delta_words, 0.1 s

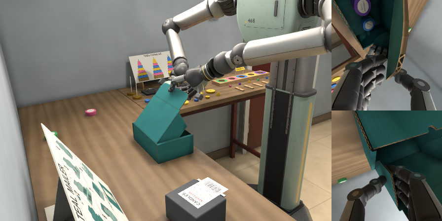R -66 441 1142, -52 46 -72, 64 -35 -68, 2, tips 0 -9 145, 23 9 147, 0 10 147, -23 11 148. L 19 347 1071, -74 53 41, -66 -66 -35, 7, tips 0 14 144, 23 -11 146, 0 -10 146, -23 -11 146. Base. Camera 566, -2 37 93, 100 5 0

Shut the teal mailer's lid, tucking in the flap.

R near 1 tipaway 0 open 4t500497500i500502500m500502500r500502500 L right 1 close 7t500489495i500505498m500506498r500505498 B500500500
